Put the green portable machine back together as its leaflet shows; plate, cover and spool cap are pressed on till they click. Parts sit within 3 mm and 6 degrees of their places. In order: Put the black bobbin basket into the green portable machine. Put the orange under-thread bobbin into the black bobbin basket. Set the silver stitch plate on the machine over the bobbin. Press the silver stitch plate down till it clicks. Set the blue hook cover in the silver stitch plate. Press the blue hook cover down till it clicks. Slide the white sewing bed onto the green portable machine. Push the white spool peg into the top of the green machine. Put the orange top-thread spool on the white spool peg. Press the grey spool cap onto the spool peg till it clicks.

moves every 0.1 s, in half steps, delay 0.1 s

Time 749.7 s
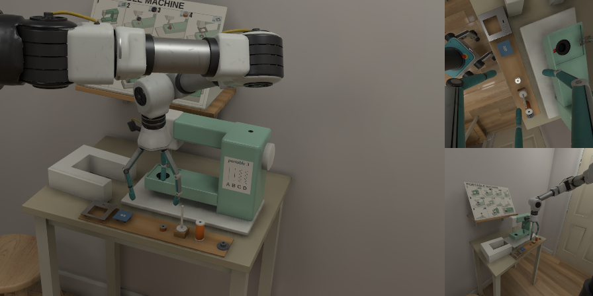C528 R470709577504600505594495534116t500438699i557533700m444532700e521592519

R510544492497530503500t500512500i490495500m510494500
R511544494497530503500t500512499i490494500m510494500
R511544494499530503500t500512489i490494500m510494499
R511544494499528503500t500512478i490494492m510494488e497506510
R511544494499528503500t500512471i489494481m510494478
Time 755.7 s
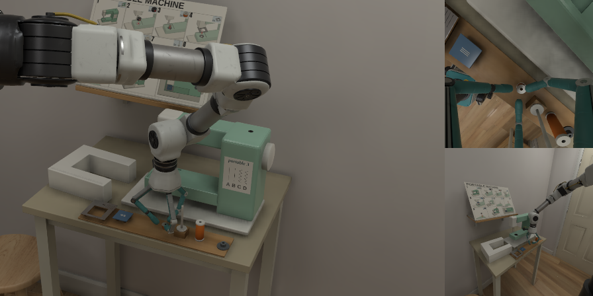C528 R475739576500600500599500485027t500480668i518510667m482510667e515602529

R504506505500518500500
R501508502
R497506499
hold
hold
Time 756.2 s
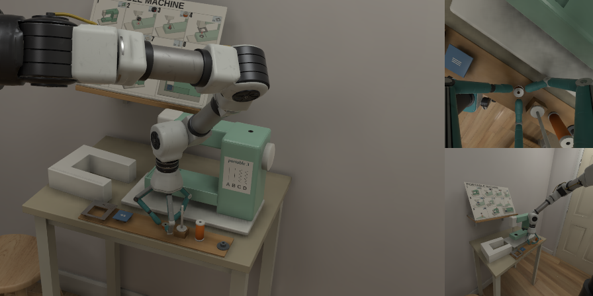C528 R475740577500600500597500475028t500480668i518510667m482510667e515603529

Rt500503500i498499500m502499500
Rt500505500i493496500m507496500
Rt500505500i491495500m509495500
Rt500505500i496498500m504498500
Rt500501499
Rt500503497i497498497m504498497
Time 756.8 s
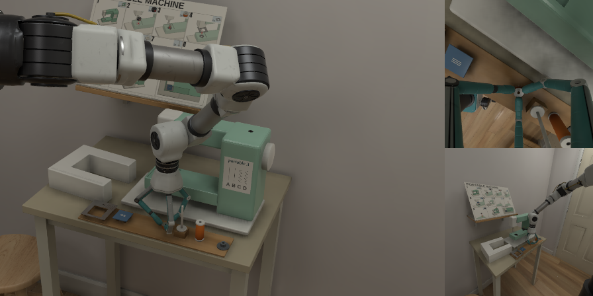C528 R475740577500600500597500475016t500486668i513507668m488507668e515603529

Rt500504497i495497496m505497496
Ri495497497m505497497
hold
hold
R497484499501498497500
